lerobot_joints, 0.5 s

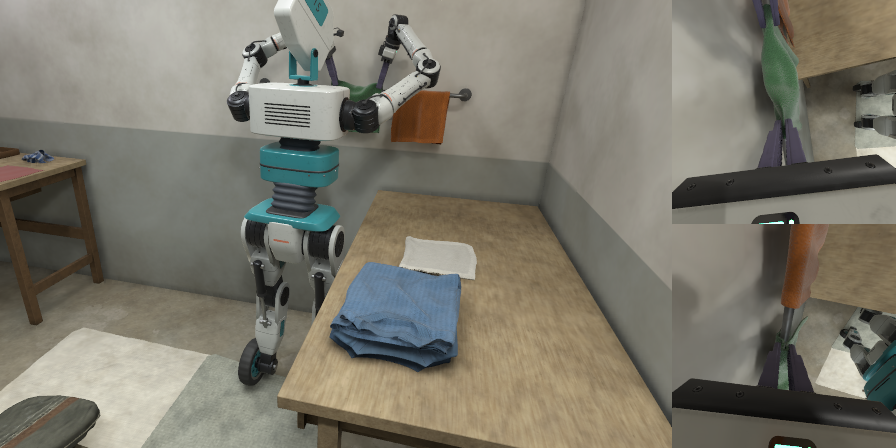R joints 121 35 -79 72 -69 103 -52, 520 -171 1299, 22 29 -93, -96 -10 -26, 13. L joints 124 18 -80 72 -71 98 -25, 501 27 1301, 28 -23 -93, -96 -10 -26, 7. Torso joints 403. Base. Camera -1382 -622 1432, 88 29 -38, 33 -94 3
{"right_j1.pos": 120.7, "right_j2.pos": 35.0, "right_j3.pos": -78.6, "right_j4.pos": 71.5, "right_j5.pos": -69.4, "right_j6.pos": 103.4, "right_j7.pos": -51.8, "right_grip.pos": 10, "left_j1.pos": 123.6, "left_j2.pos": 17.7, "left_j3.pos": -80.1, "left_j4.pos": 72.3, "left_j5.pos": -71.2, "left_j6.pos": 97.5, "left_j7.pos": -24.7, "left_grip.pos": 5, "t1.pos": 402.9, "forward.pos": 0.0, "left.pos": 0.0, "turn_left.pos": 0.0}

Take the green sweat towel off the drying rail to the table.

{"right_j1.pos": 122.2, "right_j2.pos": 33.8, "right_j3.pos": -78.2, "right_j4.pos": 69.2, "right_j5.pos": -69.2, "right_j6.pos": 105.2, "right_j7.pos": -52.2, "right_grip.pos": 8, "left_j1.pos": 125.0, "left_j2.pos": 16.7, "left_j3.pos": -79.4, "left_j4.pos": 70.0, "left_j5.pos": -70.6, "left_j6.pos": 99.1, "left_j7.pos": -25.3, "left_grip.pos": 3, "t1.pos": 403.0, "forward.pos": -0.1, "left.pos": 0.0, "turn_left.pos": 0.0}
